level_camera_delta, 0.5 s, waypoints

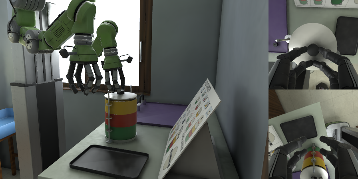R -169 134 698, 0 100 0, -86 -1 52, 32, tips 19 -24 147, 18 24 147, -18 24 146, -18 -24 146. L -75 173 885, 15 99 -5, -26 0 -96, 25, tips 18 20 147, 18 -21 147, -18 -6 142, -18 5 142. Base. Camera 384, 0 19 98, 100 -1 0

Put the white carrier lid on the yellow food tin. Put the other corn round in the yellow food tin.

R500500500500500500499t499500500i500500500m500500500r500500500 L501504501501500501485t500482494i500526490m500510495r500490495 B500500500
